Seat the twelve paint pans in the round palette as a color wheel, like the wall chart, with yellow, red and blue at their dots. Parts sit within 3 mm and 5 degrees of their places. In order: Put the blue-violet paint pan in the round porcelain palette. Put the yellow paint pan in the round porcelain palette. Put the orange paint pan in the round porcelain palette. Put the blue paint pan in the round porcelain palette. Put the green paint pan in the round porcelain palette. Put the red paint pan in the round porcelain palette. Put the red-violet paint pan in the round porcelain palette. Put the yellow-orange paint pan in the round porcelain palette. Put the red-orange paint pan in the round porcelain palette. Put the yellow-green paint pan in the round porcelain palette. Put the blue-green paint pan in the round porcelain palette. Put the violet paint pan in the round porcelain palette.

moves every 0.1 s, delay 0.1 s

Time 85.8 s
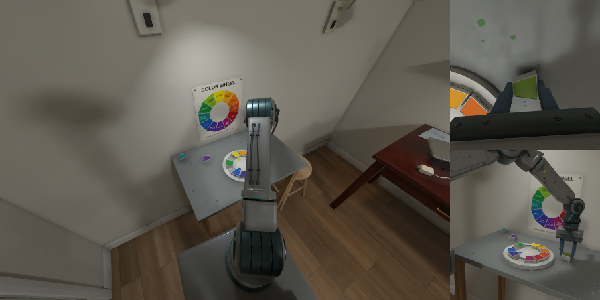C547 R552681431501600501588499548040e527575361

R487475493500482500500
R477480488500469500500
R470487482500459500500
R465494480500453500500
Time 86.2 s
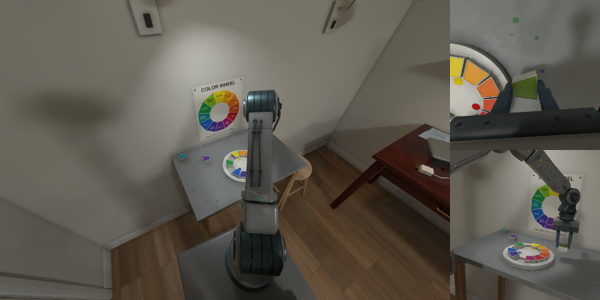C547 R544673427501600501562499579040e526565356

R463497479500450500500
R463499479499449500500
R463499478500448500500e495485488
R463500478500448500500
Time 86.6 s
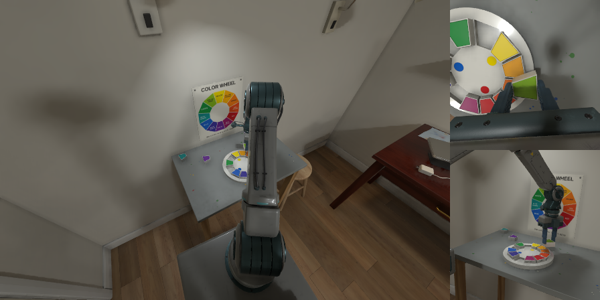C547 R529673418501600501493500600040e524557350

R462500478500449500500
R464501480500451500500
R467504481500454500500
R475506485500464501500
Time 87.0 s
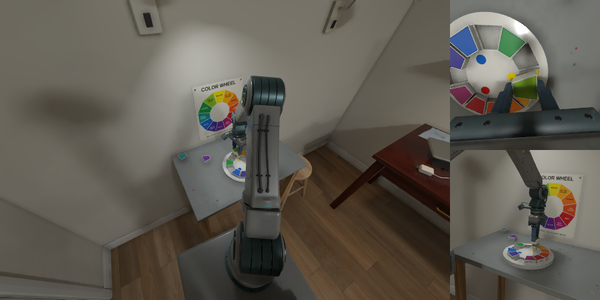C547 R514673410501600501430500571040e523553347

R482507489499475501500
R491505495500487500500
R497503498500495500500
hold
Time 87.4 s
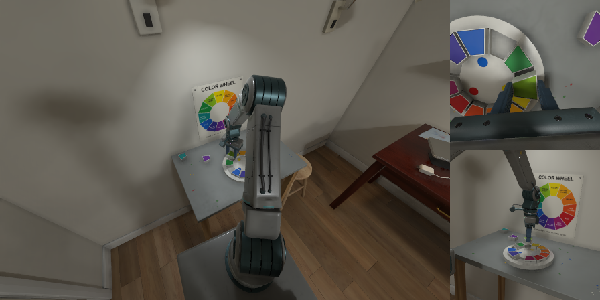C547 R509675407501600501415500553040e524553347

hold
hold
R500502500
R500504500
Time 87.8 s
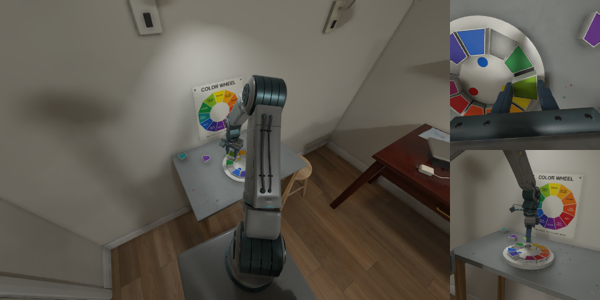C547 R509676407500600500415500553040e524554348

R501506500
R501506500
R500506500
R500505500
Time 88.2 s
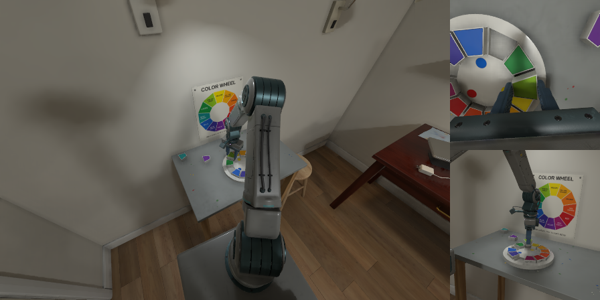C547 R509678407500600500415500553040e524555349

R500505500
R500506499
R500506500
R500506500
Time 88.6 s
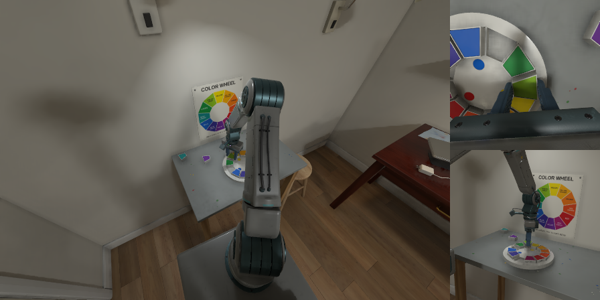C547 R509681407500600500415500553040e524557350

R500505500
R500505500
R500503500500500499520
hold
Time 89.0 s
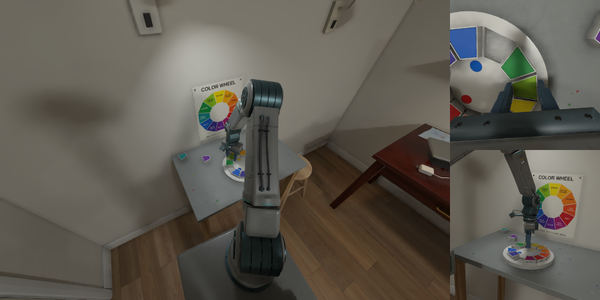C547 R509683407501600500415500553042e523558351

R500501500500500500500
hold
R501500500
hold
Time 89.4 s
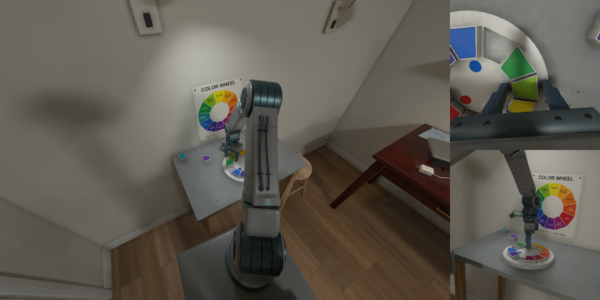C547 R509683407501600500415500553060e523558351

hold
R500499500
R500491500
R498483500500501500500
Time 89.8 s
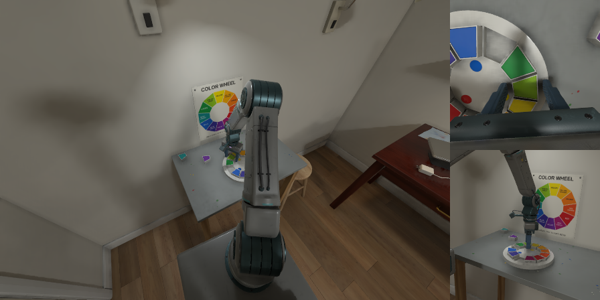C547 R509682407501600500415500553060e523557350

R490481500500508500500
R478484501500516500500
R462490503500528500500
R449493504500538500500
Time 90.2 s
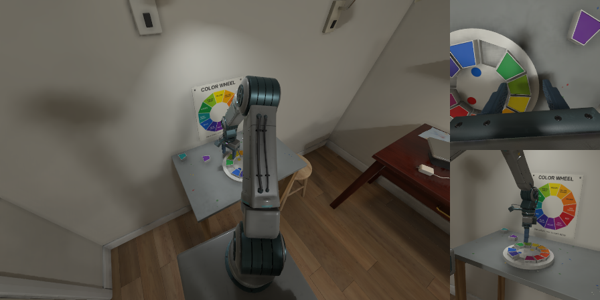C547 R501675407500600501429500570060e517554348

R440497504500544500500
R437499504500546500500
R437500504500547500500e446512497
R437501505500548500500
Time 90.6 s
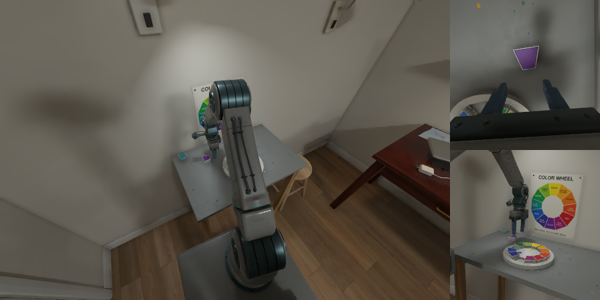C547 R475674409500600501486499599060e496557347

R437500504500548500500
R437501504500547500500
R439502504500545500500
R444505504500542500500
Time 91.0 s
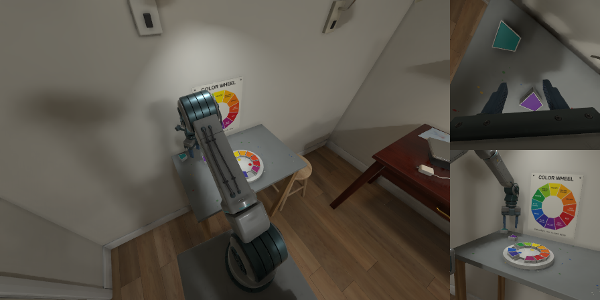C547 R449675411501600501551499586060e476566344

R456507503500534500500
R470508502500524501500
R485506501500512501500
R495502501
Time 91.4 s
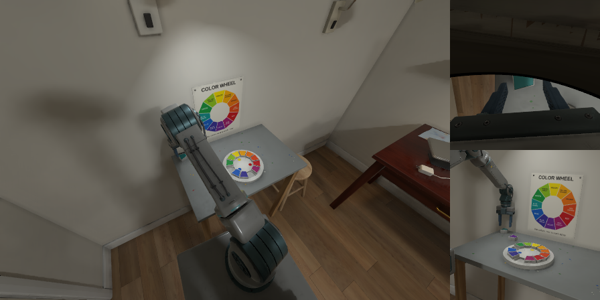C547 R436678412500600500578500562060e467574343

hold
R500499500501500500500
hold
R500500500500500500500
